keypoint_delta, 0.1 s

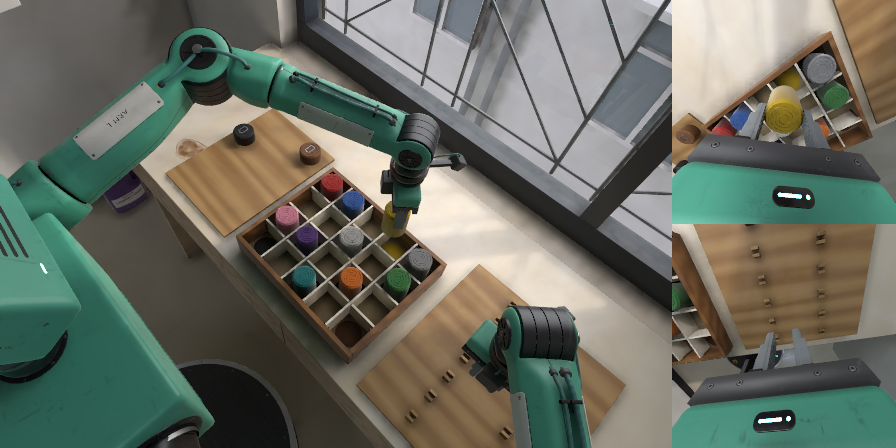R 259 747 179, 0 100 0, 69 0 -72, 25. L 145 770 518, 0 100 0, -4 0 -100, 52. Base. Camera 935, 2 85 53, 100 -2 0

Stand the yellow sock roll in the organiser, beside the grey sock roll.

R500500500 L508517487503500513503499493 B500500500
